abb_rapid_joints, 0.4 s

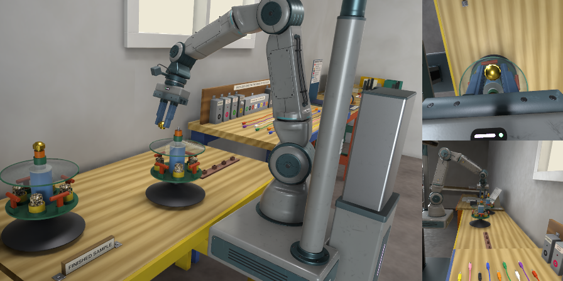R joints -14 7 -15 112 25 63 -101, 473 82 279, 2 35 -94, 100 -3 1, 27. Torso joints 460. Base. Camera -296 884 570, 56 -78 -29, -80 -60 7
MoveAbsJ [-14.3,7.2,-15.1,111.6,25.4,63.0,-101.0], vmax, fine, tool0;
g_MoveTo 27.1;
Set_torso [460.0];
Set_base [0.0,0.0,0.0];

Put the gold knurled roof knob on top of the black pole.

MoveAbsJ [-8.1,7.3,-18.3,109.9,23.5,69.4,-112.2], vmax, fine, tool0;
g_MoveTo 16.3;
Set_base [0.1,0.0,0.0];
